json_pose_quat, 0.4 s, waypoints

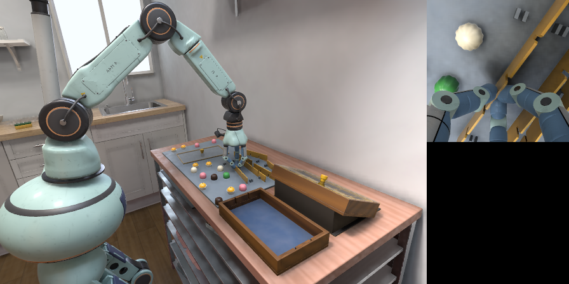R 491 -78 35, -1 0 -100, 98 -20 -1, 0, tips 0 -9 146, 5 4 145, -5 4 145. Base. Camera 28 -789 425, 44 84 -32, 87 -48 -8
{"arm": {"position": [0.491, -0.078, 0.035], "rotation": [0.003, -0.775, -0.631, 0.006], "gripper": 0.000, "thumb": [0.000, -0.009, 0.146], "index": [0.005, 0.004, 0.145], "middle": [-0.005, 0.004, 0.145]}, "base": [0.000, 0.000, 0.000]}

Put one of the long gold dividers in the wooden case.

{"arm": {"position": [0.491, -0.078, 0.043], "gripper": 0.022, "thumb": [0.000, 0.013, 0.132], "index": [-0.019, -0.011, 0.125], "middle": [0.020, -0.011, 0.124]}}
